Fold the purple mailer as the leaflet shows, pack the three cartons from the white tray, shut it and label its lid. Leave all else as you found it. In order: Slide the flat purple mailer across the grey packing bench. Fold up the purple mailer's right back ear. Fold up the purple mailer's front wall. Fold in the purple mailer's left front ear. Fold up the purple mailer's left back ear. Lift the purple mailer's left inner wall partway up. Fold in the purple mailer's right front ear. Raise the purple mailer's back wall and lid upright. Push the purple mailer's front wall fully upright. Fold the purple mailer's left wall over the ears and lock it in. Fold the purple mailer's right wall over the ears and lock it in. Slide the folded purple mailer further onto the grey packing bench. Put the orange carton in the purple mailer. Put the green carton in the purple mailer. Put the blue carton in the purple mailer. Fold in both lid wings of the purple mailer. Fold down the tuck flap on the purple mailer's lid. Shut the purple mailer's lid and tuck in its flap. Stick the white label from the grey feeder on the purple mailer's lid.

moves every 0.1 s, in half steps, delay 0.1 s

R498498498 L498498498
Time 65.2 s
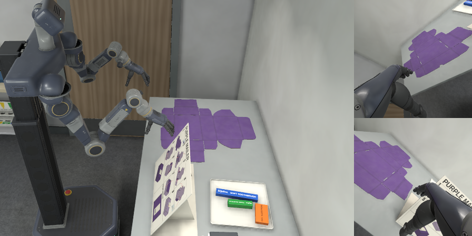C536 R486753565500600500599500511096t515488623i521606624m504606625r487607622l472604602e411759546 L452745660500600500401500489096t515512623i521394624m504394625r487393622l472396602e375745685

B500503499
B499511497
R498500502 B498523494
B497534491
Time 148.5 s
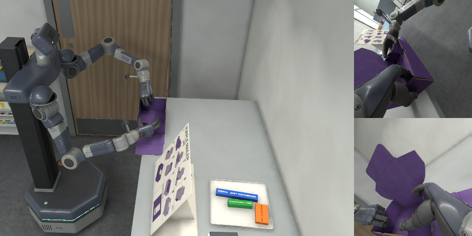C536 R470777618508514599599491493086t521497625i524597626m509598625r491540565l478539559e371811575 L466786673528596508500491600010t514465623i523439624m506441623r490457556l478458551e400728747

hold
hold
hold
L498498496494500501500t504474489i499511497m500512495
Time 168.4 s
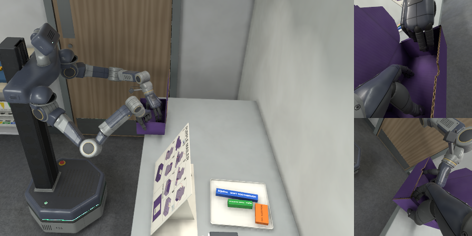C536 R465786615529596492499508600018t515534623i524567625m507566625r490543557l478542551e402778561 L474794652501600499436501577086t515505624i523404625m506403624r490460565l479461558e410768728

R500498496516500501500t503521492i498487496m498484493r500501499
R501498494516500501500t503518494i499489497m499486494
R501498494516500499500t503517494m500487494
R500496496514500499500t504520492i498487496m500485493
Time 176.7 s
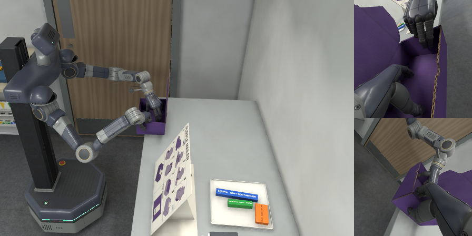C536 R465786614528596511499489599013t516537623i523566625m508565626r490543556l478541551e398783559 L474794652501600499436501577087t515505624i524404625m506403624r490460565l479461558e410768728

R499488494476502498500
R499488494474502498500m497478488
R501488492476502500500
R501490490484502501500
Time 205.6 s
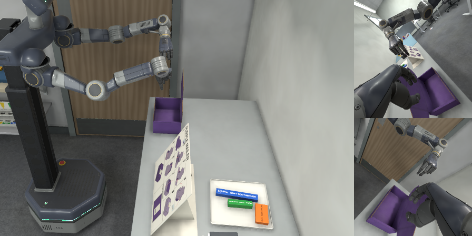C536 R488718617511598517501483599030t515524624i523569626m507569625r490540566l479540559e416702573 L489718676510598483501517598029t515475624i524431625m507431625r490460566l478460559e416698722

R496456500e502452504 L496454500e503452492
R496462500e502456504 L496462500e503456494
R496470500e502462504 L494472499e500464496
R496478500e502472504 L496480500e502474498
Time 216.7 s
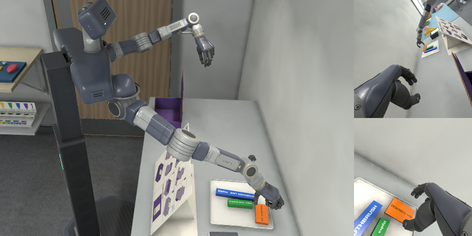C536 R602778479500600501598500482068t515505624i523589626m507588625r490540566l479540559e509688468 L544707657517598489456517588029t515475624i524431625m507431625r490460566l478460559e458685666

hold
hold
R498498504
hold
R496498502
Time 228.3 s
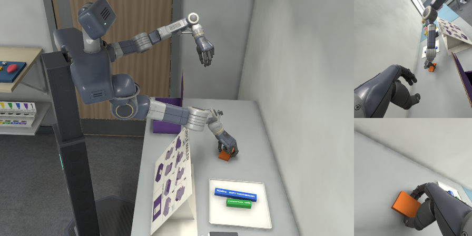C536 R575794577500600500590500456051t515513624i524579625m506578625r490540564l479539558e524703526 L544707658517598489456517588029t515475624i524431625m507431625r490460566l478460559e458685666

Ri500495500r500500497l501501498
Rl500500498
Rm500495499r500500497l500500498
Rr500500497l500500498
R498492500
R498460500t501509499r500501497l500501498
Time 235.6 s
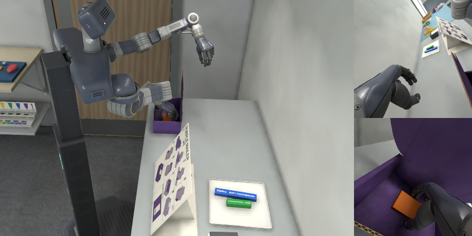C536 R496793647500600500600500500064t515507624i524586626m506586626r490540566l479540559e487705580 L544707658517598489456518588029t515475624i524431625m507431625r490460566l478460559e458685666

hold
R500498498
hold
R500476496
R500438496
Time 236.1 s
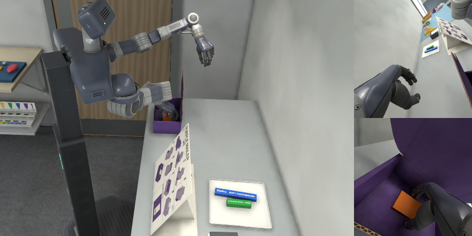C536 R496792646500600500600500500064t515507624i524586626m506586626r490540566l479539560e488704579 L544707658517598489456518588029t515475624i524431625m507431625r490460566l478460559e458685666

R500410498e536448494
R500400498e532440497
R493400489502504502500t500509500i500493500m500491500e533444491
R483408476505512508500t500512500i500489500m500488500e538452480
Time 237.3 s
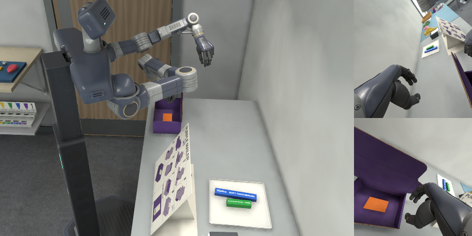C536 R493741618492599512596511473036t516521624i524572625m506571625r490540566l479539559e514677560 L544707658517598489456517588029t515475624i524431625m507431625r490460566l478460559e458685666

R547464413501518506500m500501500e533438414
R555470414500518504500i500501500e529450409
R560476415500518504500e526472403
R564482419500518504500r500500499e522486399
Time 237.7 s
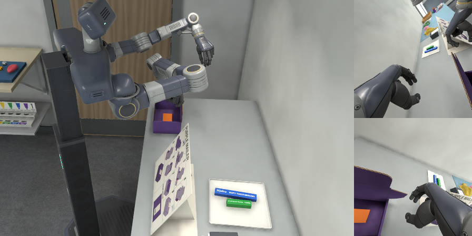C536 R504734600490598515591515460036t515522624i524572625m506572625r490540567l478539560e522665541 L544707658517598489456518588029t515475624i524431625m507431625r490460566l478460559e458685667

R568488421500516502500e514490402
R570492422500516500500e506492405
R573496426500516500500e499494412
R573500426498516502500e495498414
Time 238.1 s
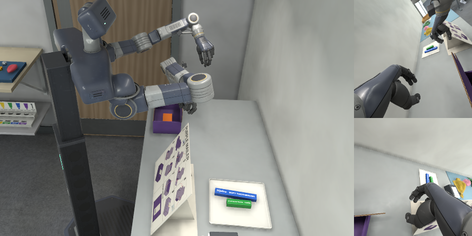C536 R520731582491598516584516449036t515522624i524572625m506572625r490540566l478539560e525662519 L544707658517598489456518588029t515475624i524431625m507431625r490460566l478460559e458685667

R573502428498516502500e490498423
R573506428498516500500
R575510428498516500500
R573514428498516500500
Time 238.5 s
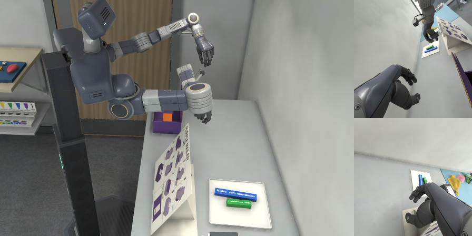C536 R537732566491598516577517439036t515522624i524572625m506572625r490540566l478539560e523661501 L544707658517598489456517588029t515475624i524431625m507431625r490460566l478460559e458685667

R571516428500516500500
R571518428498516500500
R569522429498518500500
R567526427498518498500
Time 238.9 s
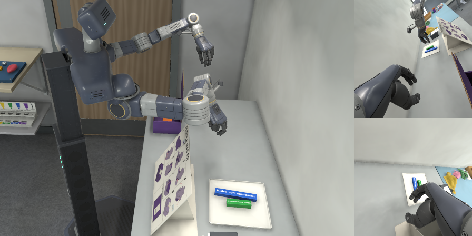C536 R555737548492598516567517428036t515522624i524572625m506572625r490540566l478539560e519666486 L544707658517598489456517588029t515475624i524431625m507431625r490460566l478460559e458685667

R565528427496518498500e492514477
R561530425496520500500e494514484
R556534424496522498500e497524486
R552538422496522498500e499528490
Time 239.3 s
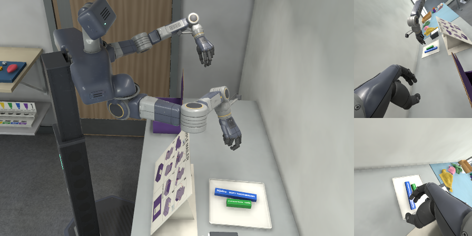C536 R568744534494599515557516420036t515522624i524572625m506572625r490540566l478539560e518669482 L544707658517598489456517588029t515475624i524431625m507431625r490460566l478460559e458685667

R548542423496522500500e502528496
R542546421496524498500e502530498
R534550418494526499500e502530500
R524552417492530499500e502532502
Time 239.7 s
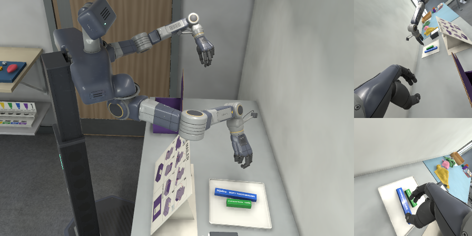C536 R579754516497599513542513410036t515522624i524572625m506572625r490540566l478539560e517675479 L544707658517598489456517588029t515475624i524431625m507431625r490460566l478460559e458685667

R514552420492532499500e504536504
R502554425492534499500e503538506
R493552436490534499500e505538512
R486548447490534499500e508534517
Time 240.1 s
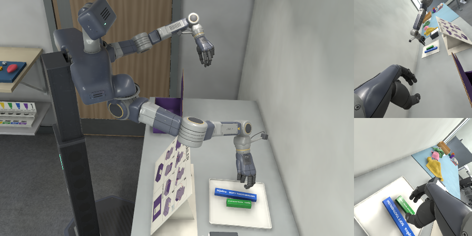C536 R582766498499600507518507402036t515522624i524572625m506572625r490540566l478539560e517683479 L544707657517598489456517588029t515475624i524431625m507431625r490460566l478460559e458685667

R484542463490534499500
R488536481492530499500
R491526493494522501500
R494510499496510500500
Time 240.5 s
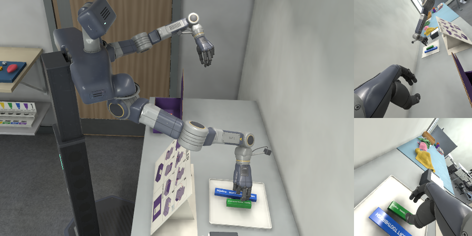C536 R580776491500600501494501400036t515522624i524572625m506572625r490540566l478539560e518690483 L544707657517598489456517588029t515475624i524431625m507431625r490460566l478460559e458685667

hold
hold
hold
hold
hold
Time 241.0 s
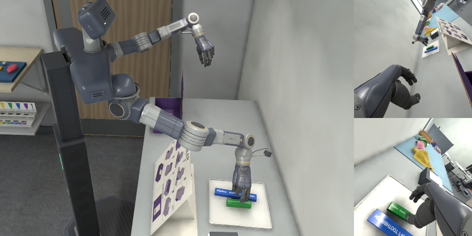C536 R579777490500600500492500400036t515522624i524572625m506572625r490540566l478539560e519692485 L544707657517598489456517588029t515475624i524431625m507431625r490460566l478460559e458685667

R498498504
hold
hold
hold
R492526503
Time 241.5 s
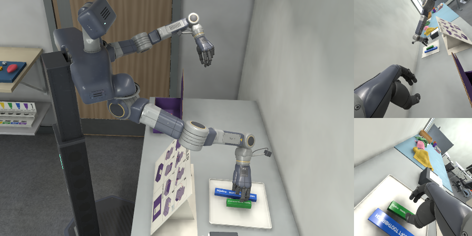C536 R580777491500600500492500400036t515522624i524572625m506572625r490540566l478539560e519692485 L544707658517598489456517588029t515475624i524431625m507431625r490460566l478460559e458685667

R488552503
R488556503
R494546501
R496536500
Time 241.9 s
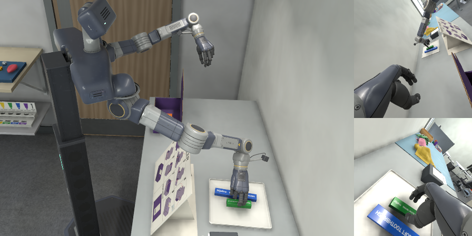C536 R578786491500600500492500400036t515522624i524572625m506572625r490540566l478539560e519697487 L544707658517598489456517588029t515475624i524431625m507431625r490460566l478460559e458685667

R496526500
R496512498
hold
R498498500
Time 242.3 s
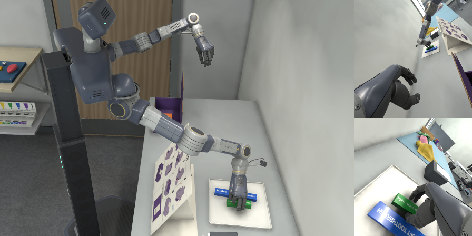C536 R578792491500600500492500400036t515522624i524572625m506572625r490540566l478539560e519702489 L544707658517598489456517588029t515475624i524431625m507431625r490460566l478460559e458685667

Rt500503500i500496500m500496500
Rt500504500i500495500m500495500
Ri500495500m500495500
Rt500503500i500495500m500495500
Rt500503500i500495500m500495500
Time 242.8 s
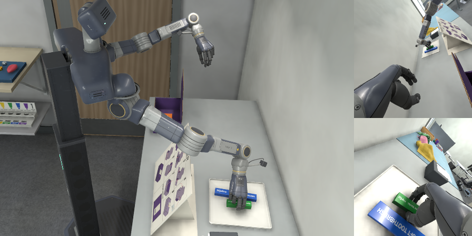C536 R578792491500600500492500400028t515525624i524568625m506568625r490540566l478539560e519702489 L544707658517598489456517588029t515475624i524431625m507431625r490460566l478460559e458685667

Rt500499500i500494500m500497500
Rt501503499i500499499m500499499l501500499
Rt501509498i499498498m500498498r500500497l501500497
Rt501511498i499499499
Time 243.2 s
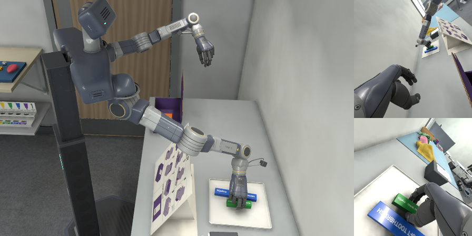C536 R578792491500600500492500400026t515523624i524564626m506565626r490540566l479539560e519702489 L544707658517598489456517588029t515475624i524431625m507431625r490460566l478460559e458685667

Ri499497499m500497499r500500497l501500497
Rt500507499i500496499r500500497l501500497
Ri500495499m499495499r500500497
Rr500500497l500500498
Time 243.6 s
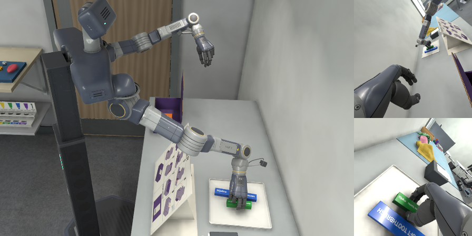C536 R578792491500600500492500400024t515527624i524566625m507566625r490540562l479539556e519702489 L544707658517598489456517588029t515475624i524431625m507431625r490460566l478460559e458685667

R496492500r500500497l500500498e504492504
R498460500e505470491
R498428502502498500500t501508498m500497499r500501498l500501498
R501436508507486505500
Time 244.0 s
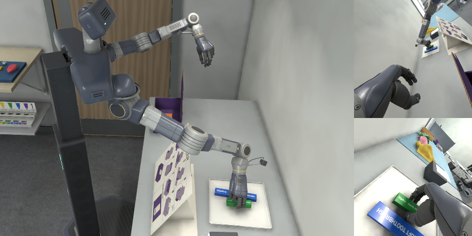C536 R578789492500600500492500400024t515526624i524565625m506565625r491540559l479539553e519699488 L544707658517598489456517588029t515475624i524431625m507431625r490460566l478460559e458685667

R502460520511472509500
R506470540511466511500r499501499l500501499
R510468555511466511500
R510464573511466511500e514478523
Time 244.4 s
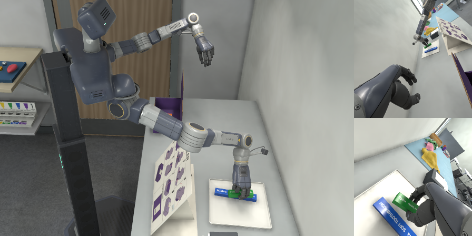C536 R579778496494600506509506401024t515526624i524565625m506565625r490541557l479540552e518692483 L544707657517598489456517588029t515475624i524431625m507431625r490460566l478460559e458685667

R505460584511468511500r500501499l500501499e517476530
R498456595511468509500e513478527
R490454596511470507500e513480527
R482454594509472507500e513478531
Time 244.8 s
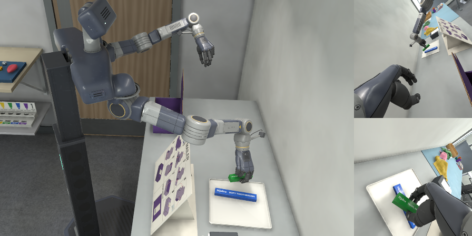C536 R580770515484598511533516407024t515526624i524565625m506565625r490542556l478541551e521686488 L544707658517598489456517588029t515475624i524431625m507431625r490460566l478460559e458685667

R478454595509472507500e513480533
R469454592509474507500e511484529
R463452588507476505500e509482525
R455452587507476505500e507476527
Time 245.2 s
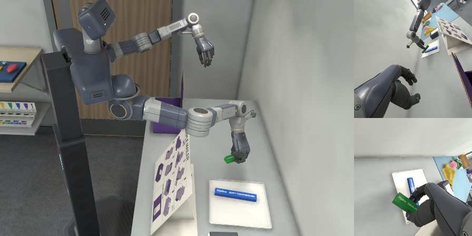C536 R575760536476596513551524418024t515526624i524565625m506565625r490542556l478542551e524682494 L544707658517598489456517588029t515475624i524431625m507431625r490460566l478460559e458685667

R448454584507476505500e507476527
R442454578506478503500
R438454577506480503500
R433458571506480503500e505484526
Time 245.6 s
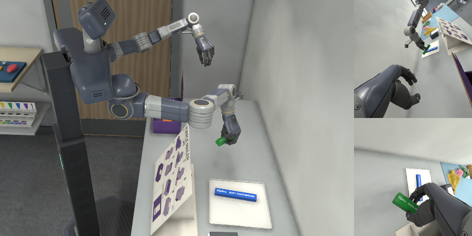C536 R564749555471595513564530430024t515526624i524565625m506565625r490542556l478542551e525676499 L544707658517598489456517588029t515475624i524431625m507431625r490460566l478460559e458685667

R429458570506480501500e505482532
R424460566504480502500e505484534
R420462563504480502500e504482536
R418466559504482502500e504488536
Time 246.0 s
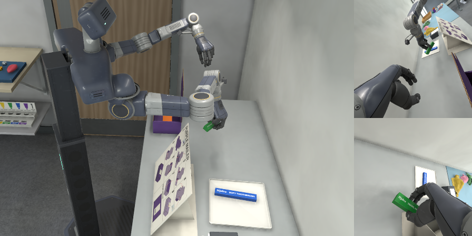C536 R547739572467594511575533443024t515526624i524565625m506565625r490542556l478542551e526671506 L544707658517598489456517588029t515475624i524431625m507431625r490460566l478460559e458685667

R415468557504482502500e503488544
R413470557504482502500
R411472555504482500500
R409476554502482498500
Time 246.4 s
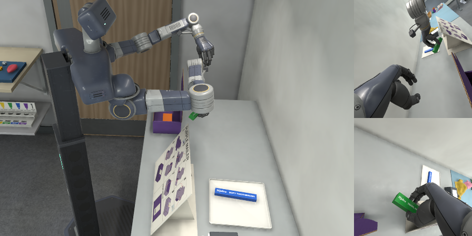C536 R528732585465593509582535455024t515526624i524565625m506565625r490542556l478542551e527668516 L544707658517598489456517588029t515475624i524431625m507431625r490460566l478460559e458685667

R407482556502482498500e497490567
R407488558504482498500e491490573
R409492558504482498500e488494576
R412500561502482496500
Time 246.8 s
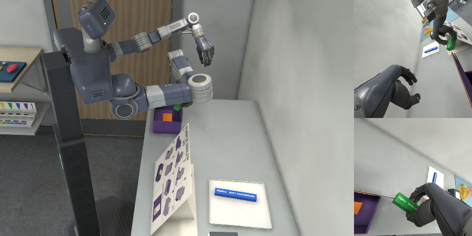C536 R510729596466594506588534466024t515526624i524565625m506565625r490542556l478542551e526666528 L544707658517598489456517588029t515475624i524431625m507431625r490460566l478460559e458685667

R418510567501482494500
R427524574503482492500
R442536578503482490500e459514593
R462548582503484488500e455516585
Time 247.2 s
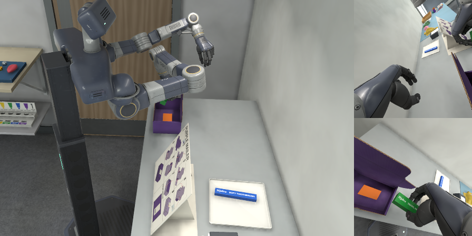C536 R492732612470595503593530479024t515526624i524565625m506565625r490542556l478542551e520668549 L544707658517598489456517588029t515475624i524431625m507431625r490460566l478460559e458685667

R480556582503486486500
R500562578503486486500
R518566575502488484500t500508498r500501500
R529570569502490482500e455536551
